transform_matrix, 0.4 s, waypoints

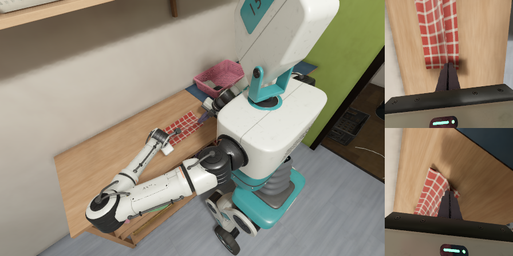R 429 -34 28, 51 27 -81, -74 -34 -58, 2. L 438 232 28, 49 -17 -85, -87 -2 -49, 2. Base. Camera -118 419 773, 54 -38 -75, -66 -75 -9
right matrix: 0.431 -0.743 0.513 0.429 -0.902 -0.336 0.270 -0.034 -0.028 -0.579 -0.815 0.028; gripper: 0.002
left matrix: -0.069 -0.869 0.489 0.438 -0.985 -0.019 -0.172 0.232 0.159 -0.494 -0.855 0.028; gripper: 0.002
base: 0.000 0.000 0.000

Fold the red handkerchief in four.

right matrix: 0.430 -0.744 0.512 0.429 -0.902 -0.339 0.266 -0.034 -0.024 -0.576 -0.817 0.026; gripper: 0.012
left matrix: -0.066 -0.870 0.489 0.438 -0.985 -0.020 -0.169 0.233 0.157 -0.494 -0.855 0.027; gripper: 0.012
